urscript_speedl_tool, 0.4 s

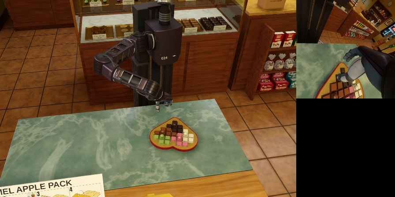R 70 890 1004, 0 100 0, 70 0 72, 47, tips 12 9 104, 20 69 105, 6 69 105, -9 34 55, -18 33 49. Camera 1007, 0 64 77, 100 0 0

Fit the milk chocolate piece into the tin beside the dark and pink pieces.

halt
